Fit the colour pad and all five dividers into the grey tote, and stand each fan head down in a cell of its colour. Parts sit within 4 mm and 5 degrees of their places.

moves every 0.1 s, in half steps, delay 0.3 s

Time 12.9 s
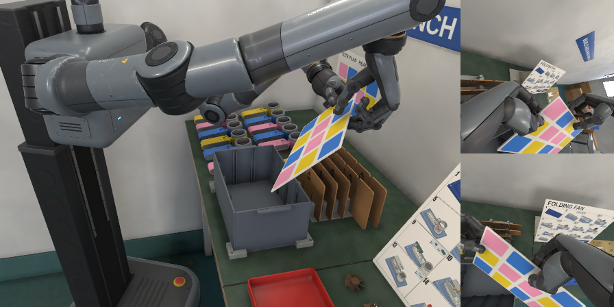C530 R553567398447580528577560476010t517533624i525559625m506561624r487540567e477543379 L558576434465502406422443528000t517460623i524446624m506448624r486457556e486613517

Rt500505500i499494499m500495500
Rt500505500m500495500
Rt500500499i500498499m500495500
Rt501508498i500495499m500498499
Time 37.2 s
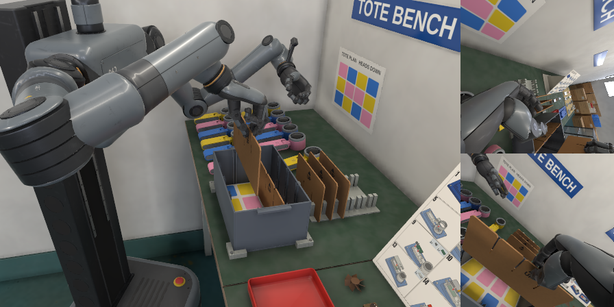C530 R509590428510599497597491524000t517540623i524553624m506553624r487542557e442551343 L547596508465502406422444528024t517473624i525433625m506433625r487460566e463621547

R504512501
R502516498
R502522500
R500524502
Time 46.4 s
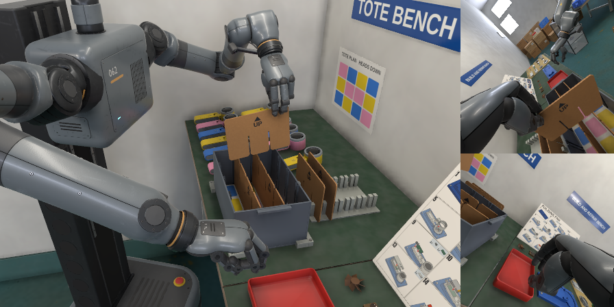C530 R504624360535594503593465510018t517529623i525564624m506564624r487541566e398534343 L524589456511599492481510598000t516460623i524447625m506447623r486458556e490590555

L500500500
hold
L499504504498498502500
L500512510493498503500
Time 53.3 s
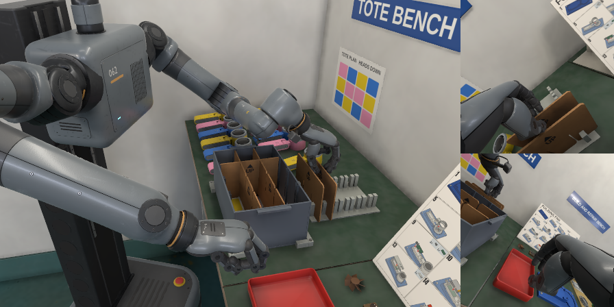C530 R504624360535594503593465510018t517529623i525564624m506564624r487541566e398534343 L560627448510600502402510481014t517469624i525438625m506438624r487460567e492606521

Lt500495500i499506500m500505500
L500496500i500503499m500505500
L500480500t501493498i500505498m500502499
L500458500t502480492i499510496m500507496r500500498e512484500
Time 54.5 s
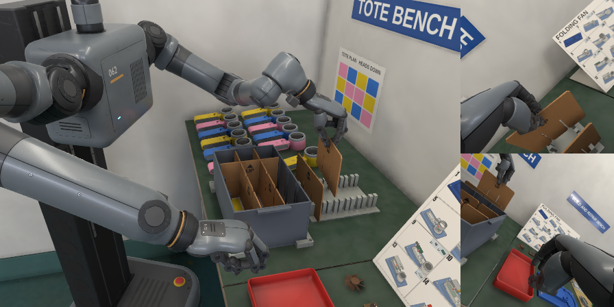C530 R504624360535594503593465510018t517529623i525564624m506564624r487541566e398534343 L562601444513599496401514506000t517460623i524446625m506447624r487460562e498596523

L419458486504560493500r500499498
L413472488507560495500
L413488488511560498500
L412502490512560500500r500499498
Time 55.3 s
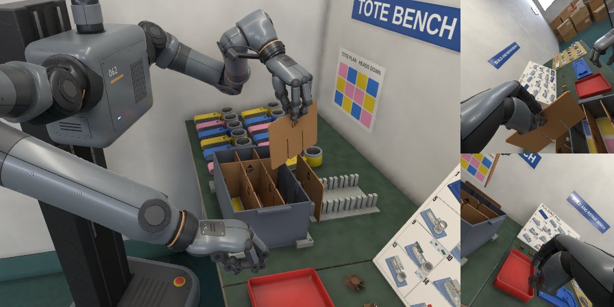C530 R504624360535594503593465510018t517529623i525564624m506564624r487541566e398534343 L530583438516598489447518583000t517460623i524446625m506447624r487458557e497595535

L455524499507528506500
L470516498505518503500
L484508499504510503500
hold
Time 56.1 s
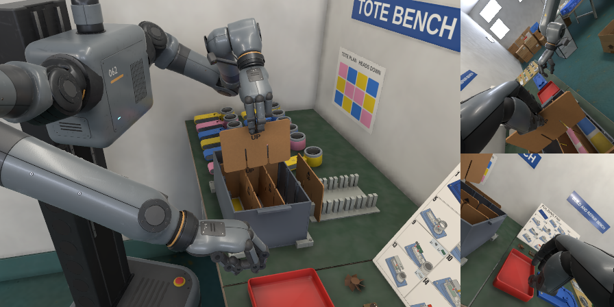C530 R504624360535594503593465510018t517529623i525564624m506564624r487541566e398534343 L513591437510599493484508598000t517460623i524446625m506447624r487458556e495596536

L504526511
L499526504
L492518498
L491510496500500502500
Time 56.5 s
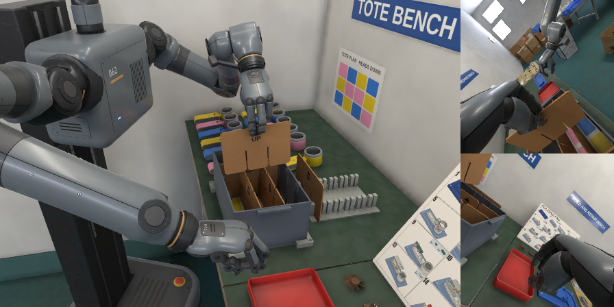C530 R504624360535594503593465510018t517529623i525564624m506564624r487541566e398534343 L514594438510599490483512598000t517460623i524446625m506447624r487458556e492600540

L500510500498500508500
L514516503497500514500
L516524503498498512500
L512532502498498508500
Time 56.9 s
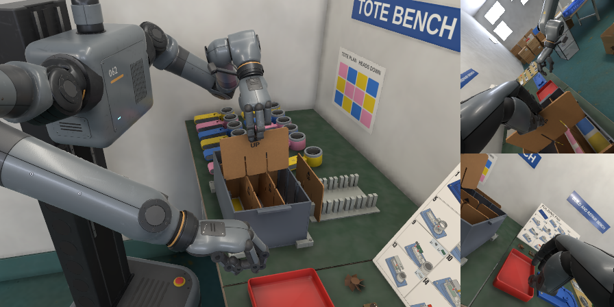C530 R504624360535594503593465510018t517529623i525564624m506564624r487541566e398534343 L512597438509599490483512598000t517460623i524446625m506447624r487458556e490601540

L506540501
L502544502
L500542502
L500540500
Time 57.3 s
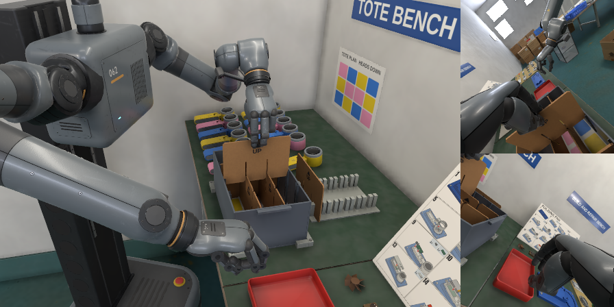C530 R505624360535594503593465510018t517529623i525564624m506564624r487541566e398534343 L515603438501599488481512597000t517460623i524446625m506447624r487458556e488604542

L500538500
L498538500
L500540500
L498546500498502500500
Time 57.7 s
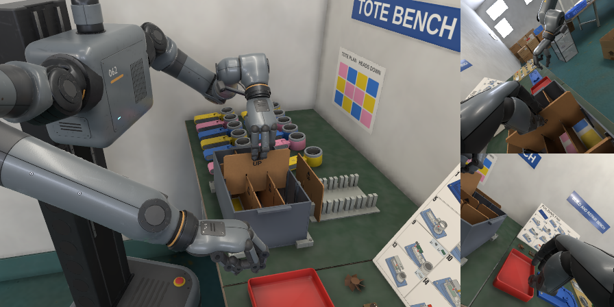C530 R504624360535594503593465510018t517529623i525564624m506564624r487541566e398534343 L515613439501599488481512597000t517460623i524446625m506447624r487458556e484607544

L500544500
L500536500
L500526500
L498520500
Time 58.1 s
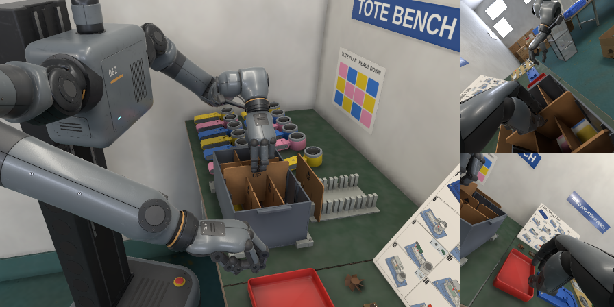C530 R504624360535594503593465510018t517529623i525564624m506564624r487541566e398534343 L515623439501599488482512598000t517460623i524446625m506447624r487458556e480610545

L498512500
hold
hold
hold
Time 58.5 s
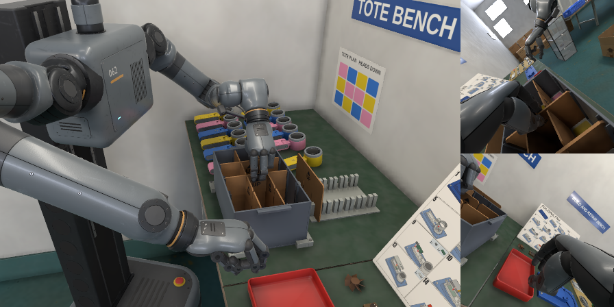C530 R504624360535594503593465510018t517529623i525564624m506564624r487541566e398534343 L515627439502599487482513597000t516460623i524446625m506447624r487458556e478611546

L500504500t504479492i499513495m500509496r500499500
L500500500t501495498i500503499m500502499r500499500
Lt500501500i500499500m500499500r500501500
L500496500t500501500i500499500m500499500r500501500
L500476500t500501500i500498500m500498500
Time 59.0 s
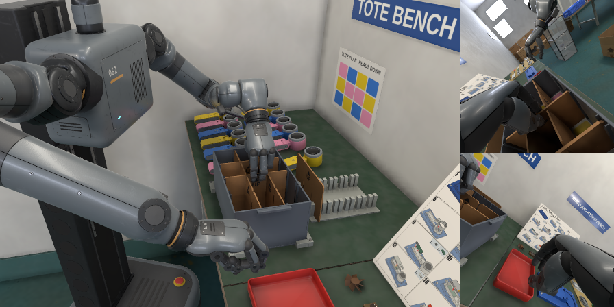C530 R504624360535594503593465510018t517529623i525564624m506564624r487541566e398534343 L515627439501599487482513597000t517460624i524446625m506446624r486457556e479611546

L500450500500498500500t500502500i500498500m500498500
L504426501500494500500t500506500i501491500m500493500r500500502
L510418502502488500500t500512499i501486500m500488500r500501505e530480482
L522444504502472500500i501489499r500500507
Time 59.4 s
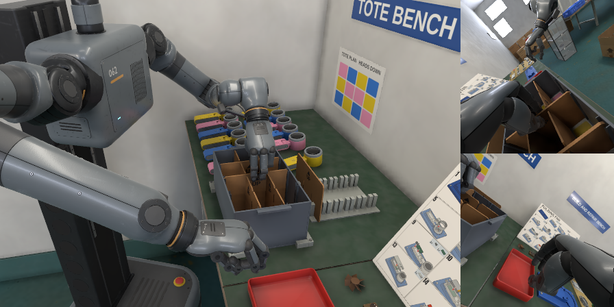C530 R504624360535594503593465510018t517529623i525564624m506564624r487541566e398534343 L515623439501599488481512597002t517463624i524444626m506444624r487458556e481610545

L535478507500454500500t500507500i501495499r500501506
L547500509500440500500r500501505
L553510511502432500500
L555514509502428500500r500500502
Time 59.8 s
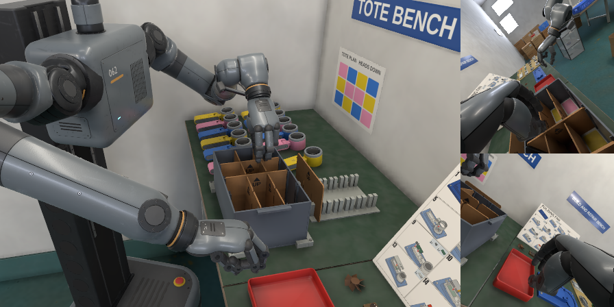C530 R504624360535594503593465510018t517529623i525564624m506564624r487541566e398534343 L520609439503599489461512591025t516474623i525432625m506433624r487459563e485607542

L557514510502426500500
L557514510502424500500r500500501
L557514510502426498500
L555512509502430498500
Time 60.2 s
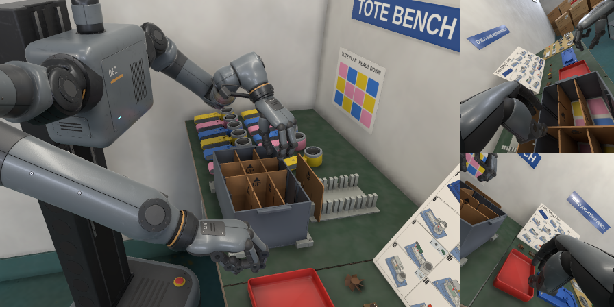C530 R504624360535594503593465510018t517529623i525564624m506564624r487541566e398534343 L532612442507600493419510558026t516475624i525432625m506432624r487460566e485610536

L551510508502436498500
L542510506502446500500
L533508507502458500500
L524506505502470498500
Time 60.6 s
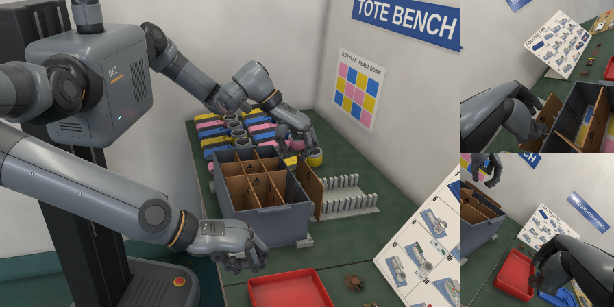C530 R504624360535594503593465510018t517529623i525564624m506564624r487541566e398534343 L543614444509600498402509515026t516475624i525432625m506432624r487460567e488610524

L516504503502480498500e509490484
L508502502500488500500
L502500502500496500500
hold
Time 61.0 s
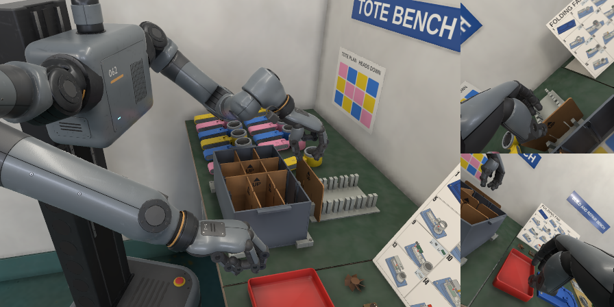C530 R504624360535594503593465510018t517529623i525564624m506564624r487541566e398534343 L550616445509600502402509485026t516475624i525432625m506432624r487460567e490608517

hold
L502520500500500498500t500497500i500502500m500502500
L502536502500498498500i500501500m500501500
L502540502500498498500t501488497i500505499m500505498r500500498
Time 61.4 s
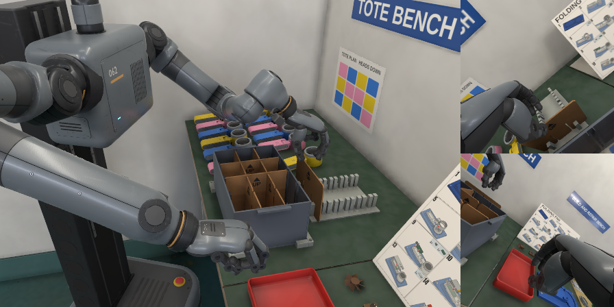C530 R504624360535594503593465510018t517529623i525564624m506564624r487541566e398534343 L550616446509600502402509483026t516475624i525432625m506432624r487460567e490608517

L502534500t500499500i500501500m500501500r500499500
L502532500t501492498i500504499m500504499r500500499
L502526500t500504501i500500501m500500501r500500501
L502514500t500498500i500501500
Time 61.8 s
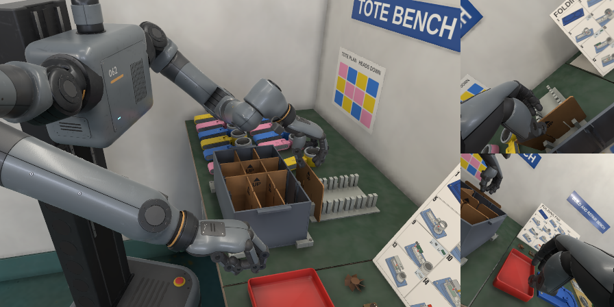C530 R504624360535594503593465510018t517529623i525564624m506564624r487541566e398534343 L550624446510599502402510482015t517467622i525435624m506435623r487460566e488611518

Lt501493498i500504499m500503499r500500498
Lt500503501i500501500m500500501r500500501
Li500499501r500500501
Lt499503502i500499501m500500501
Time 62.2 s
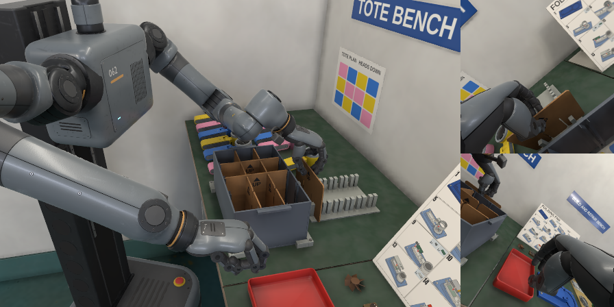C530 R504624360535594503593465510018t517529623i525564624m506564624r487541566e398534343 L551627446510599502402510482013t517466622i525437624m506436624r487460566e487612519

Lt500497500i500504500m500505500
Lt500495500i499506500
Lt500495500m500505500
Lt500496500i500505500m500505500
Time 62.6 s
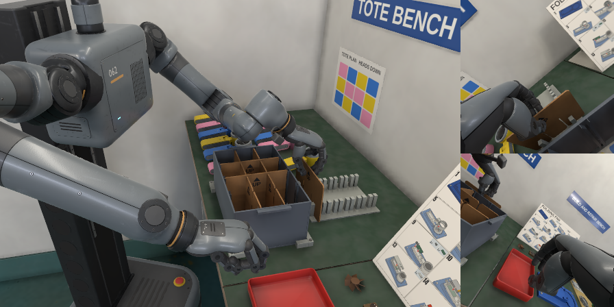C530 R504624360535594503593465510018t517529623i525564624m506564624r487541566e398534343 L551627446510599502402510482016t517469624i525437625m506437625r487460567e487612519

Lt500496500i499506500m500505500
Lt500496500i500503500m500506500
Lt500496500i500501499m500500499
L498498502t500496498i500506498m500504498
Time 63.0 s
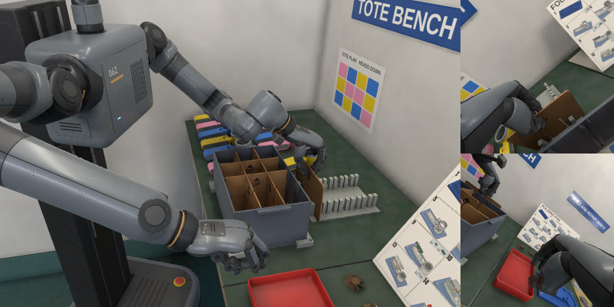C530 R504624360535594503593465510018t517529623i525564624m506564624r487541566e398534343 L551627446510599502402510482004t517463624i524442625m506443625r487460567e487612519

L496480501t502484493i499512496m500509495r500500497
L498456500t503474487i498518493m500515492
L496428497t504471486i498519492m500516491r500500497e520476490
L495410497500502498500r500500497e527468485
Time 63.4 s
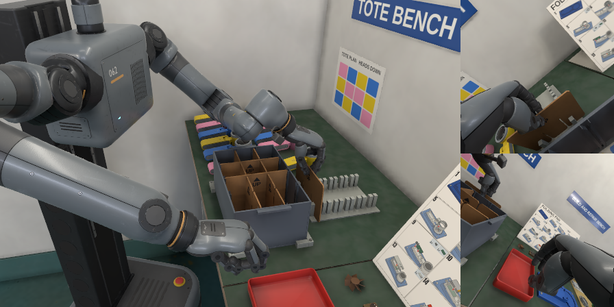C530 R505624360535594503593465510018t517529623i525564624m506564624r487541566e398534343 L551627446510599503402510482000t517460623i524444625m506444625r487460567e487611519

L493394496500508498500r500500497e530464482
L491386494502514500500r500500497e533458478
L486384489502520500500r500500497e533454476
L478392485502528500500e529456479
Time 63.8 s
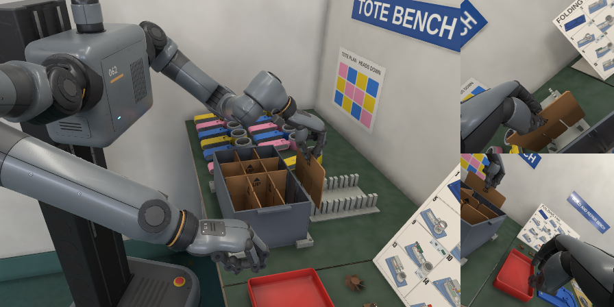C530 R504624360535594503593465510018t517529623i525564624m506564624r487541566e398534343 L550607445511599502402511485000t516459623i524446625m506446624r487460562e492605516

L468424477504540499500m500514492r500499497
L459460471504552499500
L455486469504558501500
L455498469504560501500r500499499
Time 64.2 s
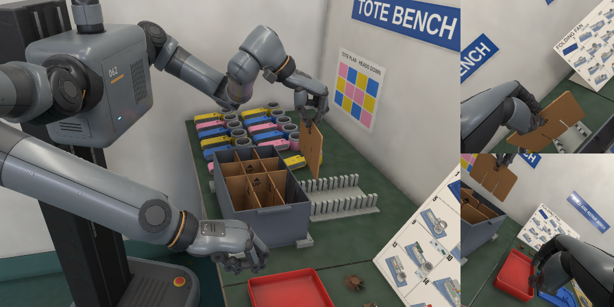C530 R504624360535594503593465510018t517529623i525564624m506564624r487541566e398534343 L545585442512599501401512507000t516459623i524446625m506446624r487459559e498597512

L454500466502562498500
L452500466502562498500
L452500466504562501500
L454500466504562501500
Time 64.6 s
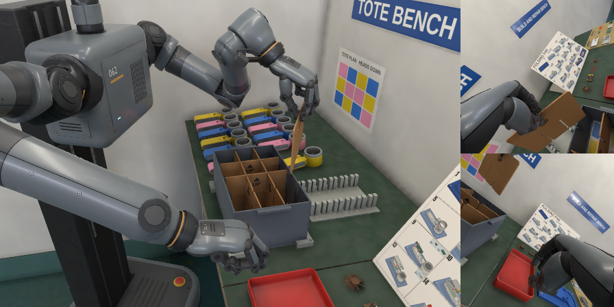C530 R504624360535594503593465510018t517529623i525564624m506564624r487541566e398534343 L536583435512599499412511545000t516459623i524446625m506446624r487458557e497598514

L456502467504562501500
L456504467502560500500
L461514472502552500500
L468526477502542498500
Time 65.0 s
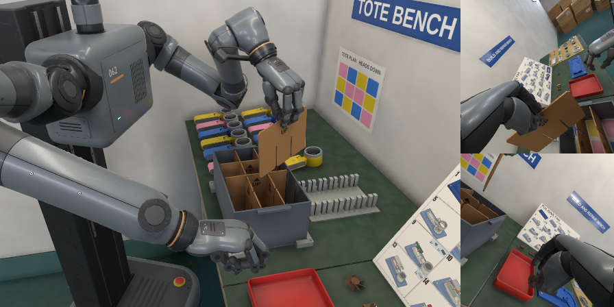C530 R504624360535594503593465510018t517529623i525564624m506564624r487541566e398534343 L526583428512599496443510581000t516459623i524446625m506446624r487458557e497599514

L477532483502532500500
L484532489502522500500
L491520494500512500500
hold
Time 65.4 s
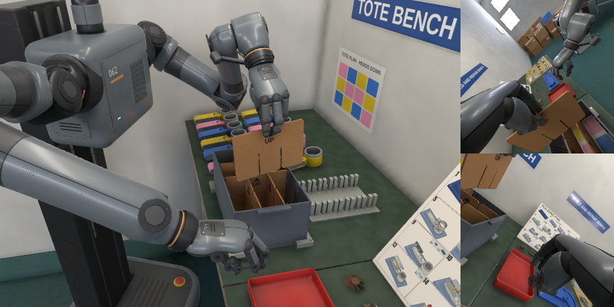C530 R504624360535594503593465510018t517529623i525564624m506564624r487541566e398534343 L518587421511599494476509597000t516459623i524446625m506446624r487458557e496601514

hold
hold
L505502507498498502500
L507506514497498504500t506472486m500514493r500499499
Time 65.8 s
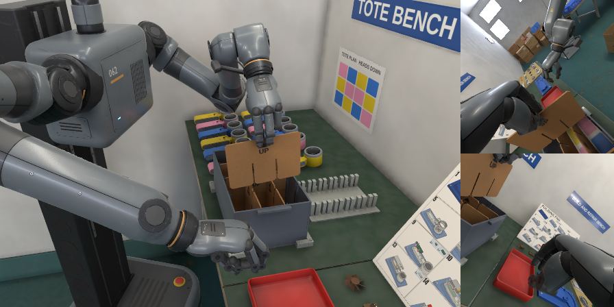C530 R504624360535594503593465510018t517529623i525564624m506564624r487541566e398534343 L516591420510599493484509598000t516459623i524446625m506446624r487458557e495602515

L504510511
L501514504
L500522500
L498524498
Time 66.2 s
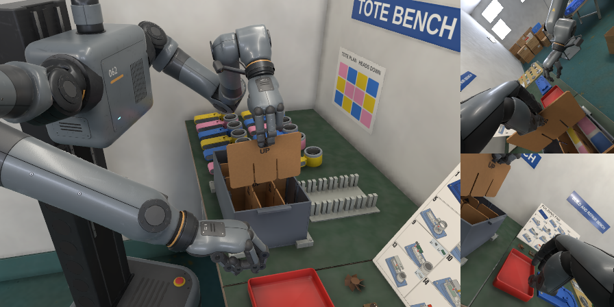C530 R504624360535594503593465510018t517529623i525564624m506564624r487541566e398534343 L517592422509599492483510598000t517459623i524446625m506446625r486457556e494603516

L492516498
L490508500500500502500
L500510500498500510500
L514516503497500516500
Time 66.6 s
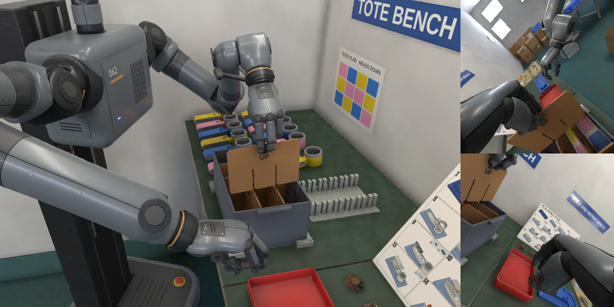C530 R504624360535594503593465510018t517529623i525564624m506564624r487541566e398534343 L517596422509599492483510598000t517459623i524446625m506446625r486457556e492605518

L516524503498500512500
L510532502497500505500
L504540501
L502544500
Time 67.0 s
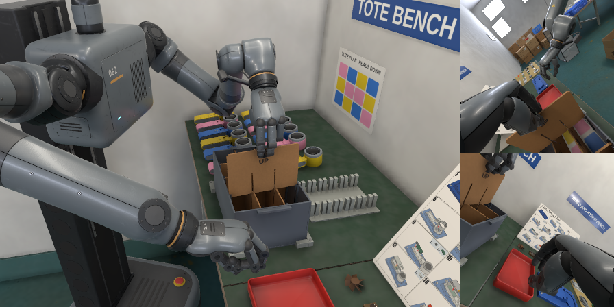C530 R505624360535594503593465510018t517529623i525564624m506564624r487541566e398534343 L518601422501599490482510598000t517459623i524446625m506446625r486457556e491607518

L502544502
L500540500
L500536500
L500538500
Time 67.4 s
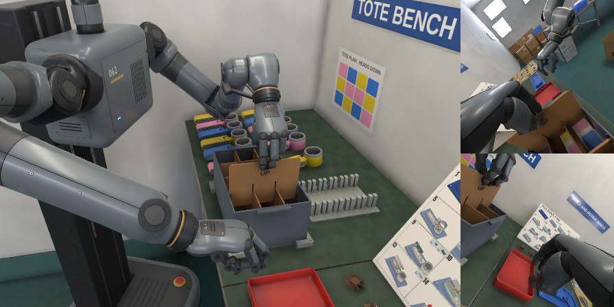C530 R504624360535594503593465510018t517529623i525564624m506564624r487541566e398534343 L519609422500599489482510598000t517459623i524446625m506446625r486457556e487611521

L500544500
L500546500
L500544500
L500536500
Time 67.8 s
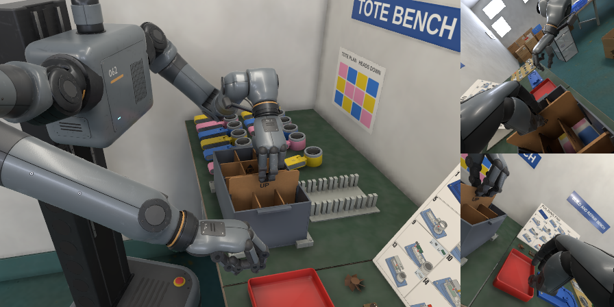C530 R504624360535594503593465510018t517529623i525564624m506564624r487541566e398534343 L519618422500599490482510598000t517459623i524446625m506446625r486457556e484614523

L500528500
L498520500
L498512500
hold
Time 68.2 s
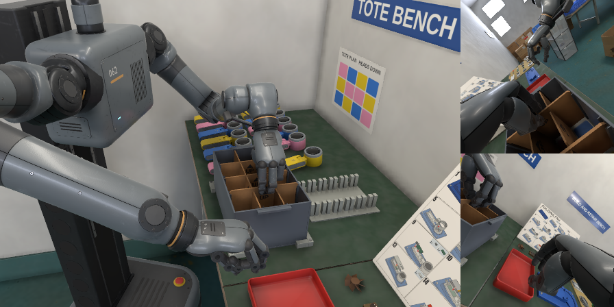C530 R504624360535594503593465510018t517529623i525564624m506564624r487541566e398534343 L519626422500599490482510598000t517459623i524446625m506446625r486457556e481616525

hold
L500504500t504478490i499514494m500510494
L500500500t501492497i500505498m500504498
Lt500501500i500499500m500499500
L500496500t500501500i500499500m500499500
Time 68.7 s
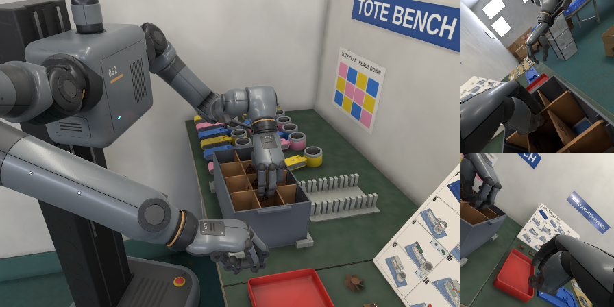C530 R504624360535594503593465510018t517529623i525564624m506564624r487541566e398534343 L519627422501599489482511598000t517459623i524446625m506446625r486457556e481616525

L500474500t500501500i500498500m500498500
L500448500t500502500i500498500m500498500
L500428500t500505500i501494500m500494500r500501502
L502420502t500510500i501492499m500492500r500501505
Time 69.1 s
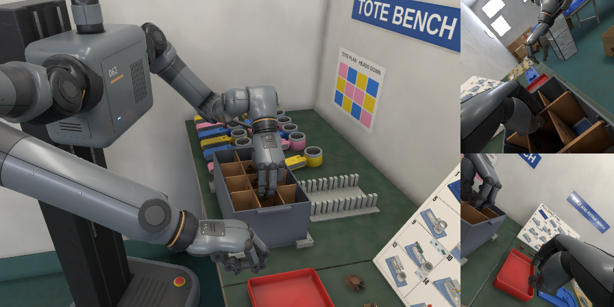C530 R504624360535594503593465510018t517529623i525564624m506564624r487541566e398534343 L519624422500599490482510598001t517462623i524444625m506444625r486457556e482616525

L506436511t500507500r500501505
L513462519i500497500r500501505
L509484516i500499500r500501505
Lr500501505
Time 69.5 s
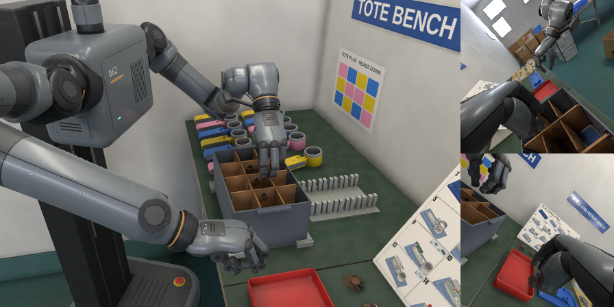C530 R504624360535594503593465510018t517529623i525564624m506564624r487541566e398534343 L520608424501599489482510598017t517470623i525436624m506436625r487458561e488611522

hold
L500500500
hold
R500490500e500490500 L502490500e499492496
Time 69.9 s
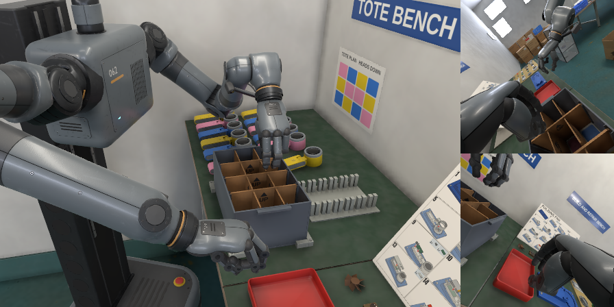C530 R504624360535594503593465510018t517529623i525564624m506564624r487541566e398534343 L520607425500599489482511598018t517470623i525436624m506436625r487459566e488610523

R500472500e500472500 L500472500e497476495
R500458500e500458500 L498458500e498460498
R498454500e502454500 L498454500e502454498
R500456500e500456500 L500456500e502456498
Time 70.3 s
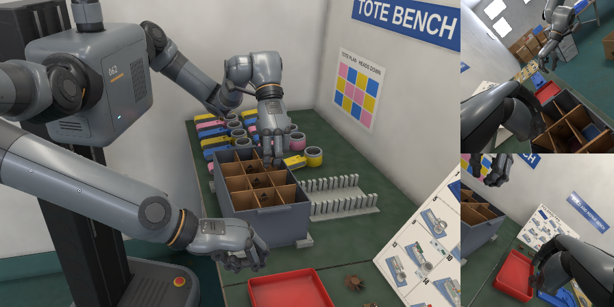C530 R505621360535594503593465510018t517529623i525564624m506564624r487541566e398531343 L521604425500599489482510598018t517470623i525436624m506436625r487459566e488607523

R500466500e500466498 L500466500e498462502
R500482502e501482496 L500482500e498478502
R500494500
R500500500
